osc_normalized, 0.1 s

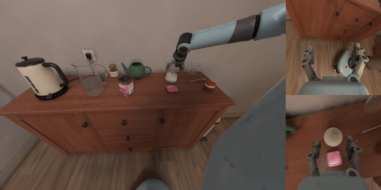R 379 -668 920, 30 -46 -84, -82 -57 1, 75. L 461 335 818, 32 -76 -56, -76 -57 33, 104. Camera 128 -63 1221, 50 -56 -66, -75 -67 0

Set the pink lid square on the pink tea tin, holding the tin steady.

[-0.068, 0.087, -0.060, 0.048, 0.036, 0.055, -1.00, 0.000, 0.000, 0.000, 0.000, 0.000, 0.000, -1.00]
